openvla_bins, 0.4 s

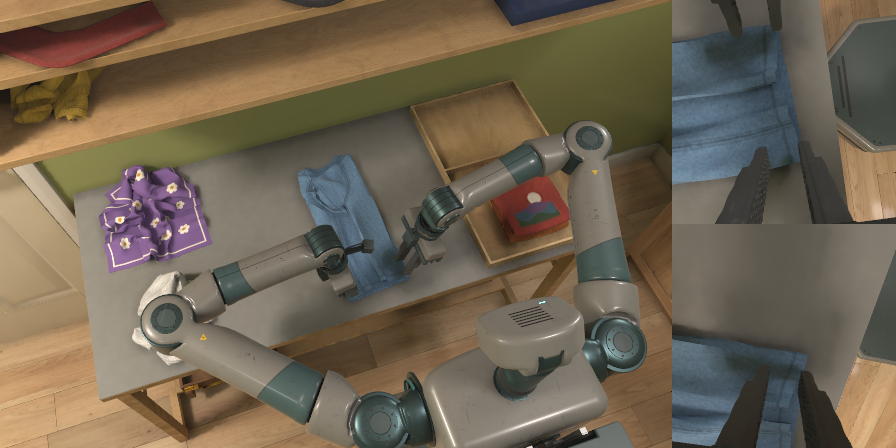R 170 101 1478, -23 53 81, 34 83 -45, 30. L 35 151 1449, 24 41 88, 34 82 -47, 31. Base. Camera 2191, -1 -49 -87

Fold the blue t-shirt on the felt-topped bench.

127 128 128 128 128 129 60 128 128 128 128 128 128 61 128 128 128
